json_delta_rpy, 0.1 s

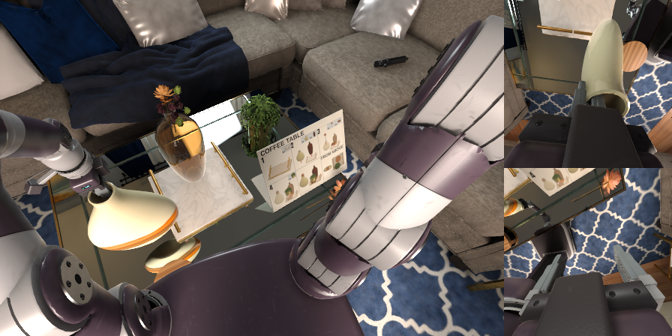R 203 -408 430, 0 0 -100, 0 -100 0, 94. L 405 262 404, 4 1 -100, -98 -19 -4, 12. Base. Camera 9 -20 979, 51 -16 -85, -30 -95 0

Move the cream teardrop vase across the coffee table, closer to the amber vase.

{"left": {"position": {"x": 10.2, "y": 19.9, "z": -5.8}, "grip": 0.00}}
